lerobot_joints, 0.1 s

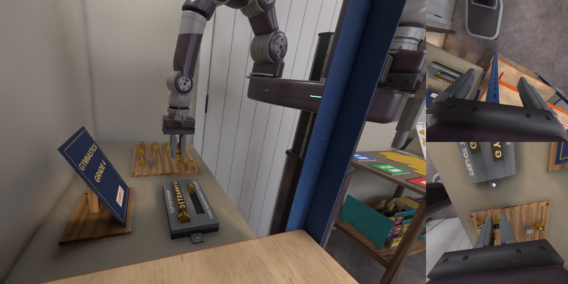R joints 5 34 51 84 -1 12 103, 389 -218 926, -2 0 -100, 95 -30 -2, 17. L joints 5 5 20 142 0 14 -5, 269 208 1111, 0 0 -100, 0 100 0, 94. Torso joints 877. Base. Camera 672 307 1166, -60 -74 -30, -79 60 11
{"right_j1.pos": 4.9, "right_j2.pos": 34.5, "right_j3.pos": 50.7, "right_j4.pos": 84.2, "right_j5.pos": -0.6, "right_j6.pos": 11.8, "right_j7.pos": 103.3, "right_grip.pos": 18, "left_j1.pos": 5.2, "left_j2.pos": 4.5, "left_j3.pos": 19.5, "left_j4.pos": 142.0, "left_j5.pos": -0.3, "left_j6.pos": 13.7, "left_j7.pos": -4.9, "left_grip.pos": 100, "t1.pos": 876.6, "forward.pos": 0.0, "left.pos": 0.0, "turn_left.pos": 0.0}

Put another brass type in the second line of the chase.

{"right_j1.pos": -2.6, "right_j2.pos": 36.6, "right_j3.pos": 48.3, "right_j4.pos": 82.1, "right_j5.pos": 2.2, "right_j6.pos": 16.0, "right_j7.pos": 108.1, "right_grip.pos": 11, "left_j1.pos": 5.3, "left_j2.pos": 4.5, "left_j3.pos": 19.5, "left_j4.pos": 142.0, "left_j5.pos": -0.2, "left_j6.pos": 13.7, "left_j7.pos": -5.1, "left_grip.pos": 100, "t1.pos": 876.6, "forward.pos": 0.0, "left.pos": 0.0, "turn_left.pos": 0.0}
